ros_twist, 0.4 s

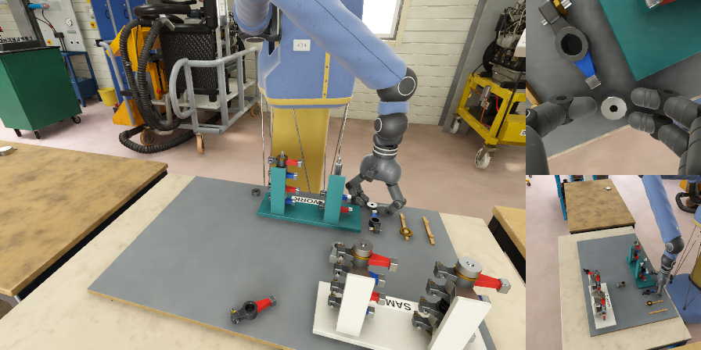R 683 115 16, 1 0 -100, -73 -68 -1, 37, tips 0 -30 158, 15 29 160, -15 29 160. Base. Camera 1341 -215 525, -86 0 -51, 1 100 -1

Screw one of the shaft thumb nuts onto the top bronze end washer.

twist: {linear: {x: 0.000, y: 0.000, z: 0.000}, angular: {x: 0.00, y: 0.00, z: 0.00}}
gripper: {position: 0.026}
thumb: {thumb_x: 0.000, thumb_y: 0.015, thumb_z: 0.000}
index: {index_x: 0.000, index_y: -0.013, index_z: 0.000}
middle: {middle_x: 0.000, middle_y: -0.013, middle_z: 0.000}
cmd_vel: {linear: {x: 0.000, y: 0.000}, angular: {z: 0.000}}
